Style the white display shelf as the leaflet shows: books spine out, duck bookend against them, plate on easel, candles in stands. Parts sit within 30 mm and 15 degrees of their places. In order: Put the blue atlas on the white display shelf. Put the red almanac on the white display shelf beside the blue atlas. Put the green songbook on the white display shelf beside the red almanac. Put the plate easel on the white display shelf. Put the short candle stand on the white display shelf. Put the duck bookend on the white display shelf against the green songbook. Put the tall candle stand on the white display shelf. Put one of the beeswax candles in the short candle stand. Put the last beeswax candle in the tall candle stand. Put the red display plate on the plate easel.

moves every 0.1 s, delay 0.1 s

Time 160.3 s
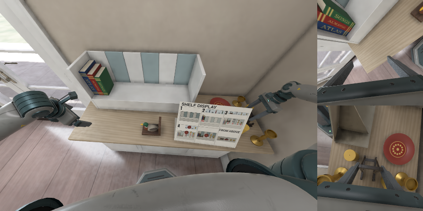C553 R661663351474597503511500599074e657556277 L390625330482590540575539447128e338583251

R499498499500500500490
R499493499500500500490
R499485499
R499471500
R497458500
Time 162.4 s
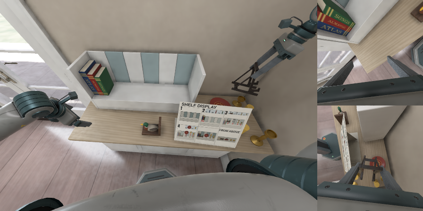C553 R624584370477597511544500590074e656543281 L390625330482590540575539447128e338583250

R454444518501514500500e482473531
R451446518501514500500e479470533
R449448518500514500500e476468533
R446452519500514500500
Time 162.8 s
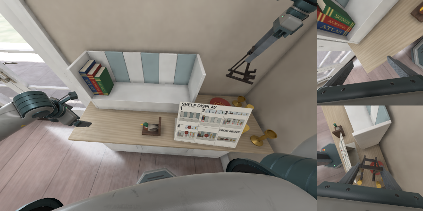C553 R610566377479597515558500582074e651535291 L390625330482590540575539447128e338583250

R443456519500515500500
R441460520501515500500
R437466519501515500500
R435472519501514500500
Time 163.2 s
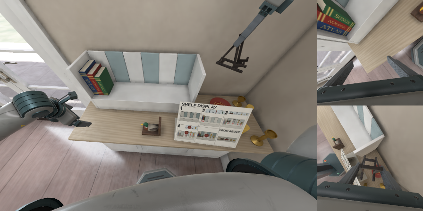C553 R592552384482597518571500571074e642525302 L390625330482590540575539447128e338583250

R432481518500514501500e460474534
R431491518500514501500e459477533
R431502517501515501500
R432512516501515500500
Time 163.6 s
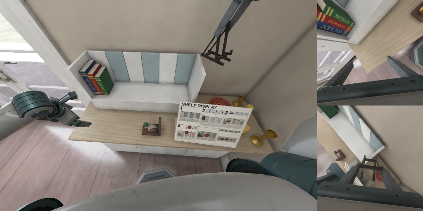C553 R570546391485597520581500558074e630516314 L390625329482590540575539447128e338583250

R433521515501514500500
R435527514500514500500
R437532514500514500500
R439535513500514501500e457502529
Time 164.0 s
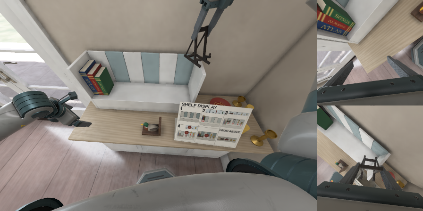C553 R549553397489597523590500544074e617513324 L390625329482590540575539447128e338583250

R440538512501514501500e456505528
R442540511501514501500e454506527
R443542511501515500500
R444543511501515500500
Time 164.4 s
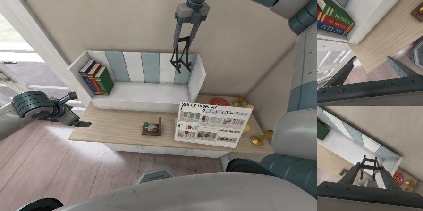C553 R529566401493597525596500529074e604514333 L390625329482590540575539447128e338583250

R445545511501514500500
R446546511501514501500
R448547510500513501500
R449547510500513501500
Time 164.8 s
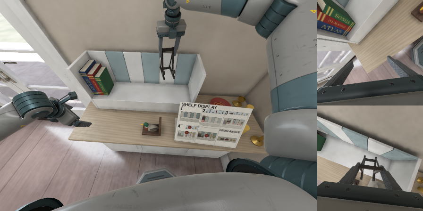C553 R511581406497597526599500513074e588518341 L391625329482590540575539447128e338583250

R449548509500511500500
R449549509501510500500
R449549509501509500500
R450549509501508501500
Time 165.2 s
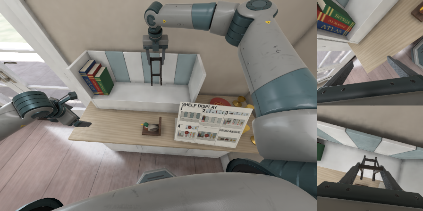C553 R495597409501597525600499500074e570526347 L391625329482590540575539447128e338583250

R451549509501506501500
R453549509501504500500
R457545508501503500500
R463539507
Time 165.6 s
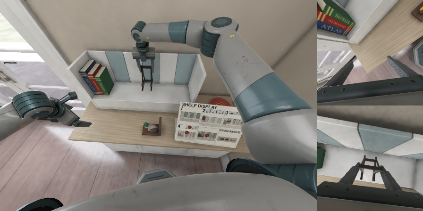C553 R478614413502597525600500493074e551536350 L391625329482590540575539447128e339583250

R472530505
R480521503
R490511501
R496505500
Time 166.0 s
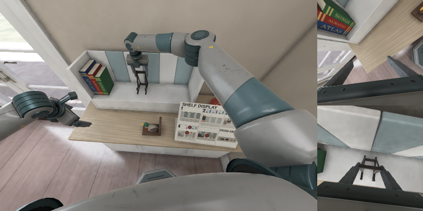C553 R469624415503597526600500492074e538545349 L391625329482590540575539447128e339583250

hold
hold
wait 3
R502498499
R503498499
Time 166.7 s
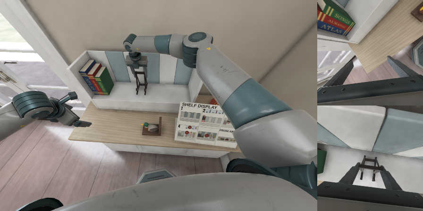C553 R468625415502597526600500492074e536546349 L391625329482590540575539447128e339583250

R504498499
hold
hold
hold
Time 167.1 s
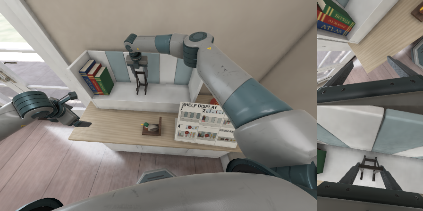C553 R468625415502597526600500492074e536546349 L391625329482590540575539447128e339583250

R502501499500501500500
R503505499
R503511499
R503515499
R503514500
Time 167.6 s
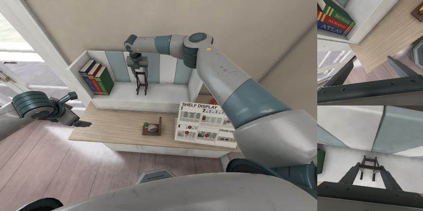C553 R469626416503597526600500491074e536547349 L391625329482590540575539447128e339583250

R502511499
hold
R501502498500500500522
hold
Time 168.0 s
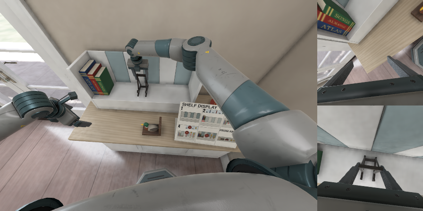C553 R469631416503597526600500491074e536549349 L391625329482590540575539447128e339583250

R501500499
hold
R501498499
R501493497
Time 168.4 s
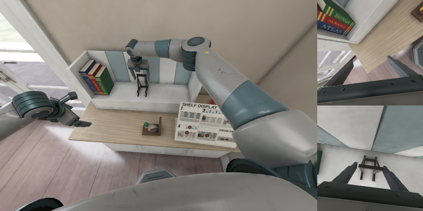C553 R469631416503597526600499491096e536550349 L391625329482590540575539447128e339583250

R501486495
R501474492e501482500
R502462489
R505452487
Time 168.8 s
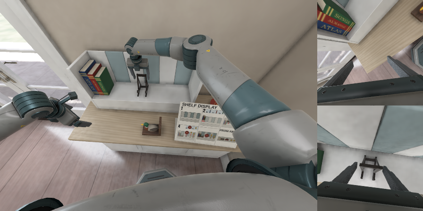C553 R469628415503597526600500491096e537547349 L391625329482590540575539447128e339583250

R511447487
R524447490
R539450493499501500500
R553455497499502500500
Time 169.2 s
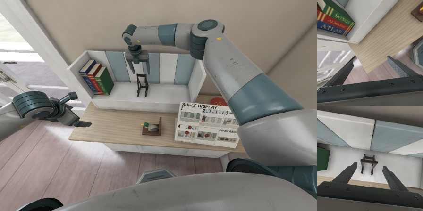C553 R471612411503596526600500491096e543536349 L391625329482590540575539447128e339583250

R561459499500502500500
R566463501500503500500
R567466501500503499500
R569470500500504499500
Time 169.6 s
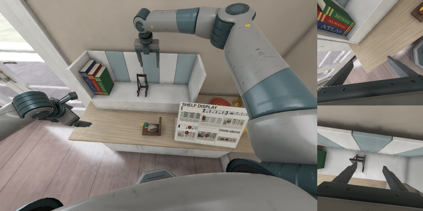C553 R489599411503596527599500489096e560527349 L391625329482590540575539447128e339583250

R570472499500504499500
R571476497501505499500
R572478496501505499500e554488484
R573481494501506499500
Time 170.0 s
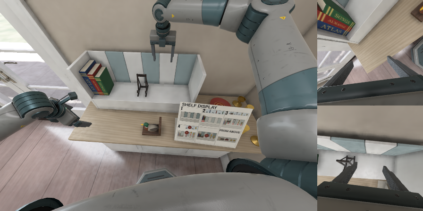C553 R511589411505596527599499485096e579522345 L391625329482590540575539447128e338583250

R573482493501506499500
R573484491501506499500
R573486490501506499500
R574487489501506499500
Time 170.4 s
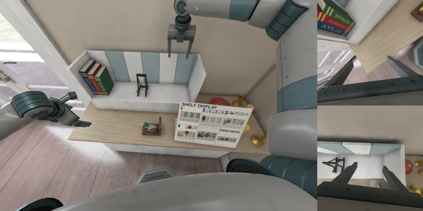C553 R534583408508596528598499478096e597519338 L390625329482590540575539447128e338582250

R574489488501506499497e550500472
R574492488501506499500
R573495488501506499500
R573502488501505499500
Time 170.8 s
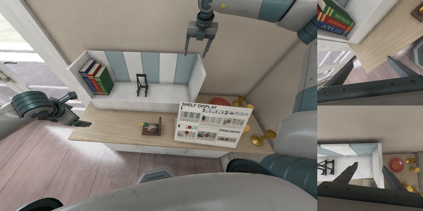C553 R557580405510595529596498472093e615519328 L390625329482590540575539447128e338582250

R572508488502505499500
R571516489502506499500
R570523491502506499500e537519470
R568528492502506499500
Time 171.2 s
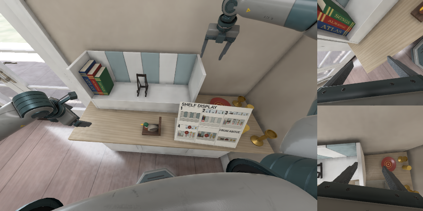C553 R581582401513594530594498466093e630524317 L390625329482590540575539447128e338583250

R566532493502505499500
R563536493502505499500
R562539494502506499500
R560542495502506499500
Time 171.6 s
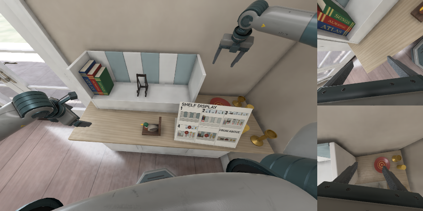C553 R602592399515594531592498461093e640531307 L390625329482590540575539447128e338583250

R559543496502506499500
R557544495502505499500e516519479
R556545495502505499500e514516480
R555547496503505499500
